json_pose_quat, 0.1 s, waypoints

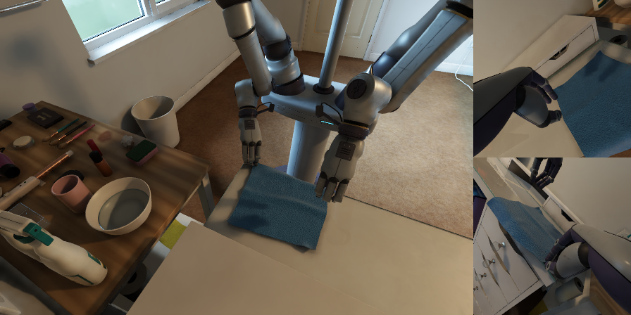R 445 -76 757, 27 15 -95, 78 55 31, 0, tips 18 45 135, 23 58 137, 6 52 136, -12 53 134. L 512 172 852, 1 1 -100, -100 -9 -1, 24, tips 16 -31 137, 24 -72 138, 5 -72 138, -14 -72 133. Camera 924 191 1358, -56 -40 -73, -54 84 -5
{"right": {"position": [0.445, -0.076, 0.757], "rotation": [0.089, 0.459, 0.875, 0.130], "gripper": 0.000, "thumb": [0.018, 0.045, 0.135], "index": [0.023, 0.058, 0.137], "middle": [0.006, 0.052, 0.136], "ring": [-0.012, 0.053, 0.134]}, "left": {"position": [0.512, 0.172, 0.852], "rotation": [0.007, -0.737, 0.676, -0.003], "gripper": 0.024, "thumb": [0.016, -0.031, 0.137], "index": [0.024, -0.072, 0.138], "middle": [0.005, -0.072, 0.138], "ring": [-0.014, -0.072, 0.133]}}

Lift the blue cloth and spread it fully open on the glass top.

{"right": {"position": [0.449, -0.070, 0.771], "rotation": [0.067, 0.457, 0.881, 0.103], "thumb": [0.019, 0.060, 0.130], "index": [0.022, 0.050, 0.134], "middle": [0.005, 0.048, 0.135]}, "left": {"rotation": [0.006, -0.737, 0.676, -0.001], "thumb": [0.016, -0.031, 0.136], "middle": [0.005, -0.073, 0.138], "ring": [-0.013, -0.072, 0.133]}}
